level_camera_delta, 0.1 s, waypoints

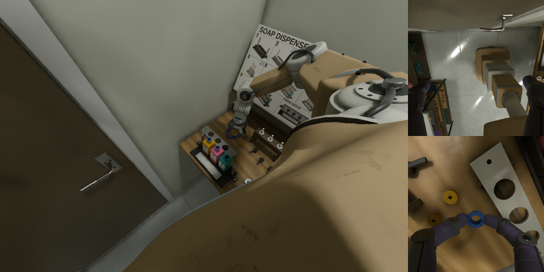R 165 669 459, 0 100 1, -100 0 -8, 19, tips 0 -18 145, 0 18 146. L -419 170 70, 0 100 0, 77 0 64, 126, tips 0 75 146, 0 -74 147. Base. Head -40 55. Camera 1584, 0 82 57, 100 0 0

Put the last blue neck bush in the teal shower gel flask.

R475434429500444501486t500508497i500489496 L499500500500500500500 B500500500 E501499
